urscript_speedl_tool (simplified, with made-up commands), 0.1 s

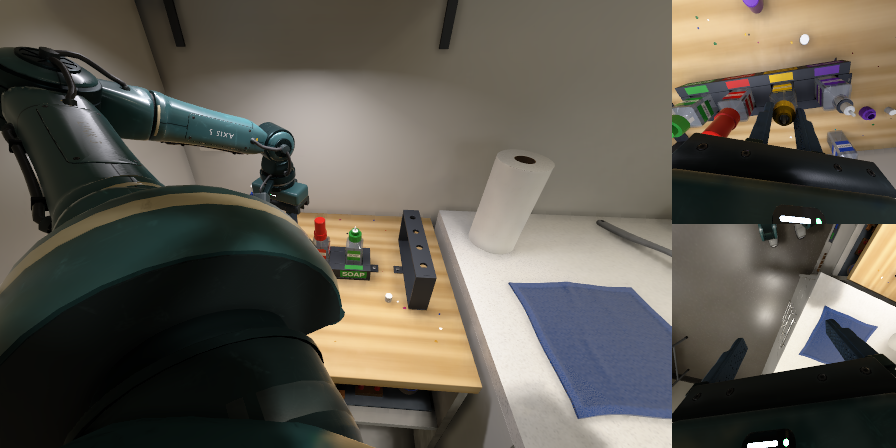R 378 179 4, 0 100 0, -50 0 87, 110. L -116 422 526, 0 100 1, -90 0 43, 29. Base. Head 60 38. Camera 1418, 0 61 79, 100 0 0

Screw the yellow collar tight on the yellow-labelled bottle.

right: speedl(in_tool([0.000, 0.000, 0.000, 0.00, 0.00, 0.00]), a=5)
right: rq_move(0)
left: speedl(in_tool([-0.001, -0.004, 0.002, 0.02, -0.01, 0.26]), a=5)
left: rq_move(164)
set_base([0.000, 0.000, 0.00])
set_head([0.00, 0.00])
